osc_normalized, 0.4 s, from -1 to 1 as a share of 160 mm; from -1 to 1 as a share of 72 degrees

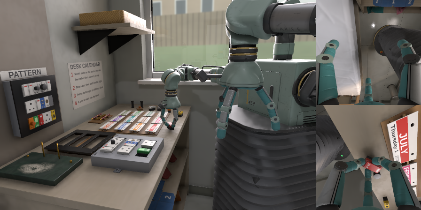R 349 -330 41, 0 0 -100, 16 -99 0, 22, tips 0 -18 146, 17 9 147, -18 9 146. L 360 220 228, 0 0 -100, 0 -100 0, 142, tips 0 82 147, 71 -41 147, -71 -41 147. Base. Camera 666 627 398, -24 -94 -24, -97 26 -3

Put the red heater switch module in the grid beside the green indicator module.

[0.256, 0.364, 0.309, 0.002, -0.001, 0.171, 0.90, 0.000, 0.000, 0.000, 0.000, 0.000, 0.000, 0.000, 0.000, 0.000, 0.000, 0.000, 0.000, 0.000, 0.000, 0.000, -1.00, 0.000, 0.000, 0.000, 0.000, 0.000, 0.000, 0.000, 0.000, 0.000, 0.000, 0.000, 0.000]
